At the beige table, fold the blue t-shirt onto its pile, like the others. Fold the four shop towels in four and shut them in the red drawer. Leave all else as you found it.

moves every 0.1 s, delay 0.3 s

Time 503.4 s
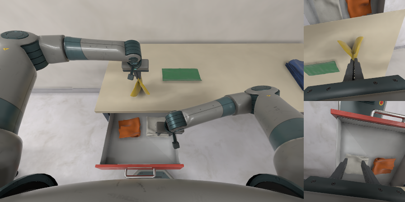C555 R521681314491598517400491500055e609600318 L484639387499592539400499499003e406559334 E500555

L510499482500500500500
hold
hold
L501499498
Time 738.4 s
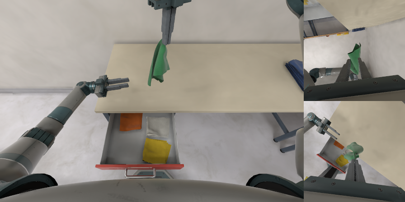C555 R517570365500600500588500547002e594519332 L471630369598483504496500600030e388628284 E500555

R498499496500516500500 L507499496500495500500
R498499496500516500500e498495499 L507499496500495500500
R498499495500517500500 L506499496500495500500
R498499495501517501500 L506499496501495500500
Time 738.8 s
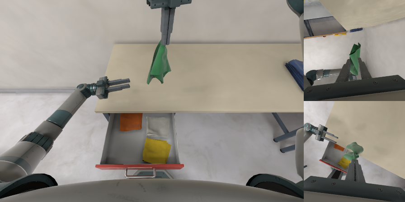C555 R516570364500600500595500532002e593518332 L472630368598483509491500600033e387629280 E500555

R498499495501517500500 L506499496501495500500
R498499496500516500500 L507499496500495500500
R498498496500516500500 L507498496500495500500
R498499496500516500500 L506499496500495500500
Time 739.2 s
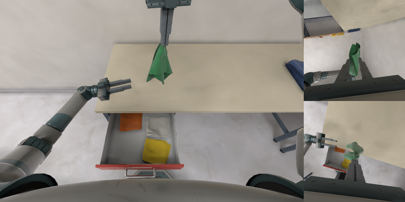C555 R515570363500600500599500515002e593516332 L474630368598483514485500599033e387631276 E500555

R498499496500517500500 L506499496500495500500
R498499496500517500500 L506499496500495500500
R498499496500517501500 L507499496500495500500
R498499496500516501500e497495499 L507499496501495500503
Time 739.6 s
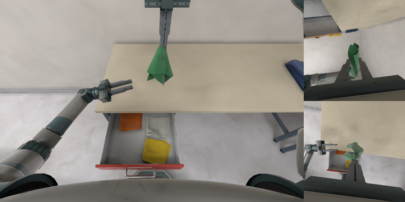C555 R514570363500600500600500498002e592515332 L476630367597483519480500598033e386633272 E500555

R498499496500516500500 L507499496501495499500
R498499496500516500500 L507499496500495499500
R498499495500516500500 L506499496500495500500e500503492
R498499496500516500500 L506499497500495500500e499502492
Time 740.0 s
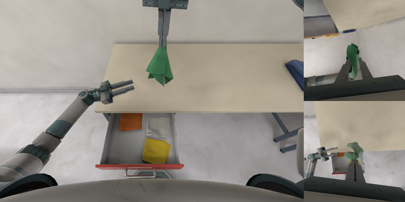C555 R513570362500600500598500480002e592514332 L478630366595483524475500597036e386634269 E500555

R498499496500515500500 L506499496500495500500
R499499497500513500500 L506499496500496500500
R499499497501511500500 L504499497500497500500
R500499497501508500500 L503499498
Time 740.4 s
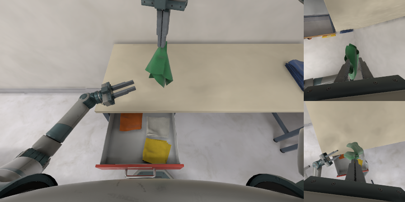C554 R512570361500600500593500464002e591513331 L479630365594483529470500595036e386635266 E500555

hold
L502499498500499500500
hold
L501499499
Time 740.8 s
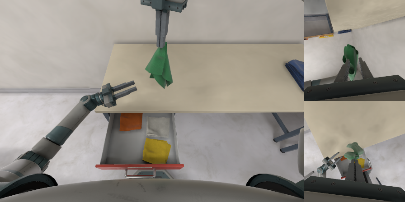C554 R511570360500600500588500452002e591512331 L481630365593483533467500594036e386636263 E500555

hold
hold
hold
hold
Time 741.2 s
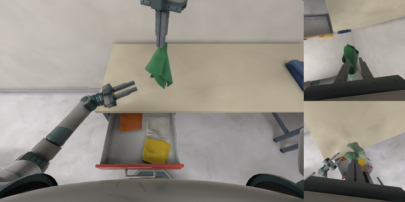C554 R511570360500600501587500451002e591511331 L481630364593483534466500594036e386636263 E500555

L504499503501501500500
L508498507501503500500
L515497513501506499500
L521496517500508499500
L526496519500509499500
L529495518500508499500
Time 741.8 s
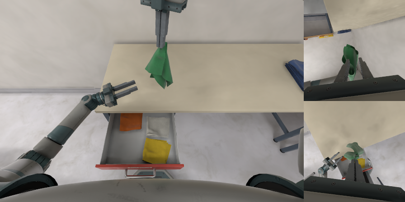C554 R511570360500600501587500451002e591511331 L482630366593482532467500594036e387637264 E500555

L531495516501508499500e526496538
L532494513501507499500
L528495510501506499500
L523496507
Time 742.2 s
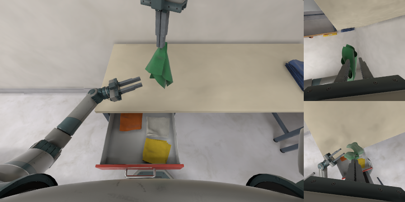C555 R511570360500600501587500451002e591511330 L489629371595480524476500597036e394636275 E500555

L515497504500502500500
hold
hold
hold
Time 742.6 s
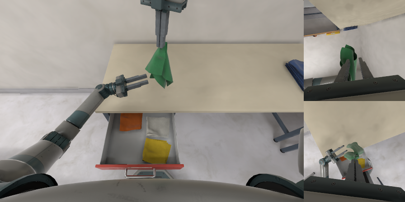C555 R511570360500600501587500451002e591511330 L497628375596479518482499598036e401636283 E500555

hold
L504498499
L508497500500500500497
L514495501
L519494503
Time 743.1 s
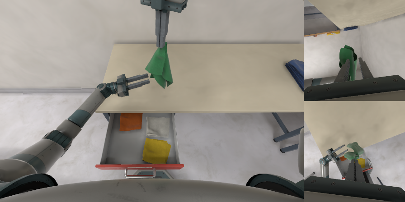C555 R511570360500600501587500451002e591511330 L499627376596479517482499598036e402635285 E500555

L523493504
L524493504
L521493504e511497512
L516494502499500500500
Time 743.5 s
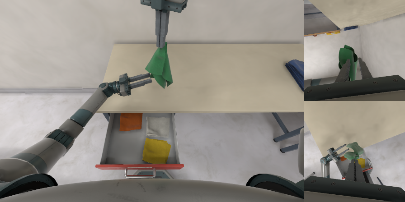C555 R511570360500600501587500451002e591511330 L503626376596479517482500598033e404636286 E500555

L510496501
hold
hold
L501499499500500500467
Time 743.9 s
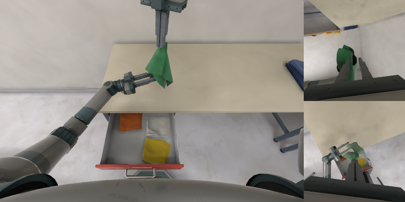C555 R511570360500600501587500451002e590511330 L509625378596479517482500598033e407635289 E500555

hold
hold
hold
hold
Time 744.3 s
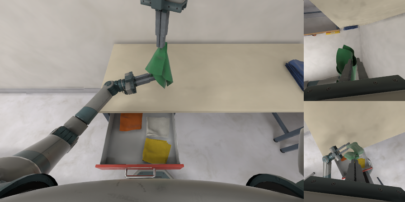C555 R511570360500600501587500451002e591511330 L510625378596479517482501598005e408635289 E500555

hold
hold
hold
hold
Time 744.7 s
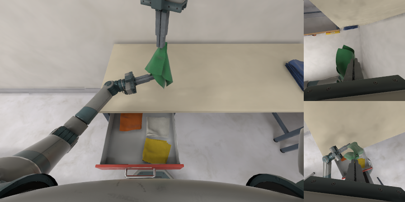C555 R511570360500600501587500451002e591511330 L510625378596479517482501598003e408635289 E500555

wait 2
R505499500500500501500 L499498499500500502500
R510499501500499502500 L497496499500500505500
R518500502500497504500 L495494498499501509500
R526501503500495505500 L493492498498501514500
R533502505500493507500e539514491 L491489497498502518500
R538503505500492508500 L488487496497502522500
R539503505500492509500 L487484496497502524500
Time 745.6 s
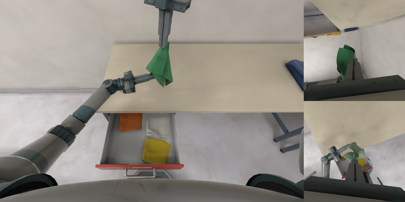C555 R514570361498600501588502452002e594512330 L509624378597484517483500598003e405634290 E500555

R538504504500493509500 L486483495497502525500
R534505503500493509500 L486482495497502525500e460432531
R531507503501494510500 L486482494496501525500
R526508501501494510500 L485481494496501525500
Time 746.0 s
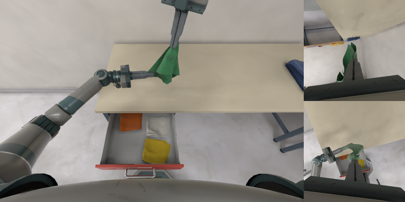C555 R525571363490599500591510459002e606517327 L505620377599507516484500599003e392622295 E500555

R523509500501495510500 L485480494497501526500
R520511498501495510500 L486479493497502526500
R519514498501495510500e529522485 L486478493497502526500
R517517498502496510500 L486477492497502526500
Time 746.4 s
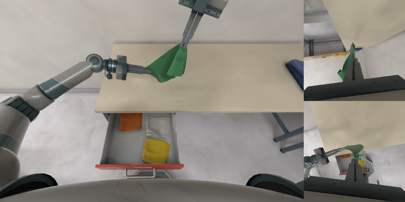C555 R534573364480598500592519465002e619523322 L501615375594532514486500599003e380601304 E500555

R515520498502496510500 L486476492497502526500
R513522497502497510500 L486475491497501526500
R511524497501497511500 L487474491497501526500
R508525497501498511500 L488474492497501526500
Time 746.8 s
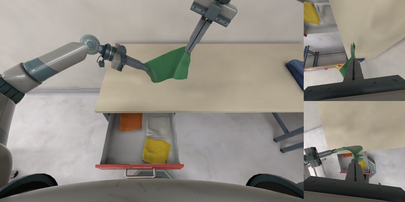C555 R540578364469595500591529470002e628530317 L497608374582557510488499599003e377582312 E500555

R504526498501499511500 L489474492497501526500
R499529497501499511500 L489474492497500526500e526446523
R493531497500500511500 L490473492497500525500
R487534497500500511500 L490473492497499525500
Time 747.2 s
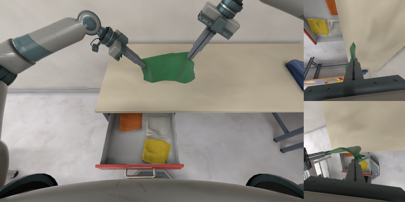C555 R543585363459591500588539473002e636538313 L493601371564577507489500599003e380566319 E500555

R481536498500500511500e503527498 L490472493497499525500
R475539498501500511500 L491472493497499526500
R471541498501500511500 L491472493498498526500
R469540497501500510500 L493473493498498524500
